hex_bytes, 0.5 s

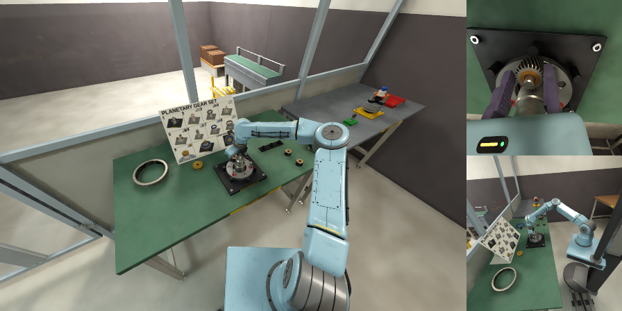R 18 596 583, -14 98 15, 72 0 70, 42. Base. Head 2 46. Camera 673, 0 72 70, 100 0 0

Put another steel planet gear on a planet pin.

80684265B7F78288366C4800800800800800
